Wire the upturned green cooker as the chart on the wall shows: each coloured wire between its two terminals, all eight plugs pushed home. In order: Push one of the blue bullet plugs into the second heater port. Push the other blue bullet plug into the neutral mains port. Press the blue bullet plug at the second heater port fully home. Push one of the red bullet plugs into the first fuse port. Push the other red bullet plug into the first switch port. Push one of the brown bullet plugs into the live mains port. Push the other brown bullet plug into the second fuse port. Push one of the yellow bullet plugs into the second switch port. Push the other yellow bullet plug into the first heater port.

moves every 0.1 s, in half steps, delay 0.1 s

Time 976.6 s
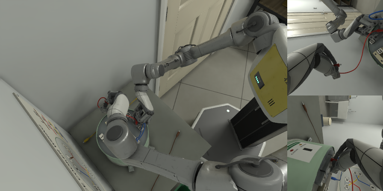C564 R489724323444554437574496432000t518541621i519561622m507548568r489547560e557731421 L464676329431555546445500417000t518462623i519439624m507452572r489455564e561624253

Rt504533480
Rt504533480
Rt504533480
Rt504533480
Rt504533480
Rt504533480
Rt504532481i507469477
Rt501516493i503483491
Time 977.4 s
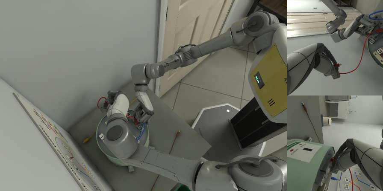C564 R489724323444554437574496432000t518541621i519561622m507548568r489547560e557731421 L464676329431555546445500417000t518462622i519439624m507452572r489455564e561624253

Rt500499500i500499500
Ri499500500
Ri499501500
Rt500500499
Ri500501499
Rt499495500i499505500m500500501r500499501
Rt498492500i498509500m500499506r500498505
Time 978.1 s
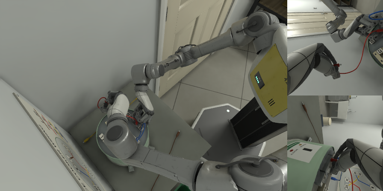C564 R489724323444554436574496432002t518538621i519564622m507548568r489547560e557731421 L464676329431555546445500417000t518462622i519439624m507452572r489455564e561624253

Rt499492501m500498508r500497507
Rt499496501i499504501m500499508r500497507
Ri500500501m500500506r500499506
hold
hold
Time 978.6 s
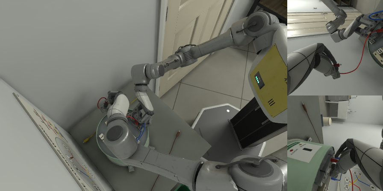C564 R489724323444554436574496432013t516530622i518572624m507547578r489543569e557731421 L464676329431555546445500417000t518462622i519439624m507452572r489455564e561624253

Rm499500501r500500501
R505494504 L500510500
R510486508 L496530499502502501500
R515480516502498501500 L491552497504502501500
R518478521 L483574494504502501500
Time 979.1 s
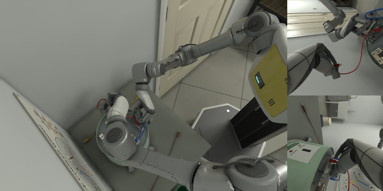C564 R491721326445554437574497433013t516530622i518571624m506547580r489544571e557730423 L462684328431554548444501417000t518462622i519439624m507452572r489455564e559630253

R521476525501498503500 L479586493506504502500
R520476528503498503500 L479588493506504502500
R513484530 L485586495505504504500e475584527
R506494525502498501500 L489588496505502504500
R503500520 L494580498504502501500
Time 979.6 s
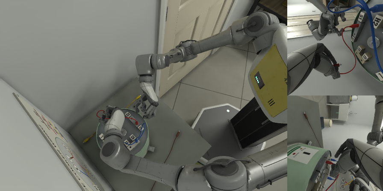C564 R494718333444554437575499434013t516530622i518571624m506547580r489544571e558729430 L457706327432551553441504419000t518462622i519439624m507452572r489455564e553651258

R503498514 L499568497504502501500
R504496508500498500500 L501548498
L503532499501500503500
L504516499
L504504499500500500500
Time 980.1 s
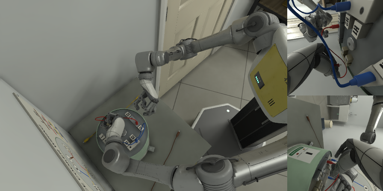C564 R494717335445554436576500434013t516530622i518571624m506547580r489544571e559729431 L456719327432549555440505420000t518462622i519439624m507452572r489455564e552663260

hold
hold
L504498499
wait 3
L507502498497500497500t500496499i501505498
L509506499495500496500t500494498i501506497m500500498r500499499
L508506501t500494498m500499497r500499498
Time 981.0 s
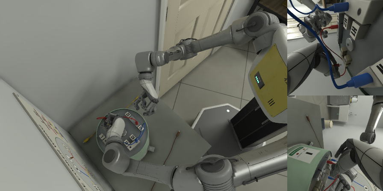C564 R494717335445554436575499434013t516530622i518571624m506547580r489544571e559729431 L456720327433551554440505420000t518462622i519439624m507452572r489455564e552663261

L506506500
L504506499t500494498i501506497m500499498r500499498
L504506499t500494498
L504504499
L503502499
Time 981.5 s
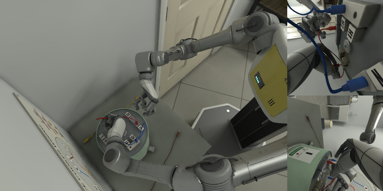C564 R494718335445554436575499434013t516530622i518571624m506547580r489544571e559729431 L457722327433551554440505420000t518462622i519440624m507451568r489454561e552664261

L504502499
L504502499
L503502499t500492498i501507497m500500499
Lt501491497i502508496
Lt501490497i502510495
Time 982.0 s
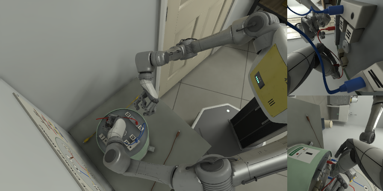C564 R494717335445554436575500434013t516530622i518571624m506547580r489544571e559729431 L457723327433551554440505420000t518461622i519440623m507451568r489453561e552665261

Lt501489496i502511494
Lt501485495i502514493
L504502499t501483493i503516491
L504504501t501483493
L504504501t502483493
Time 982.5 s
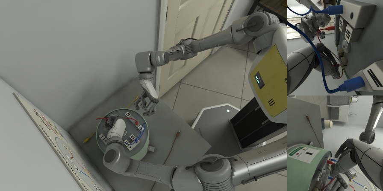C564 R494717335445554436575500434013t516530622i518571624m506547580r489544571e558729431 L457723327433551554440504420000t518461622i520441623m507451567r489453561e552665261

L504506499t502483493
L504508499t502483493
Lt502483493
L502506501t502483493
L502506501t502483493
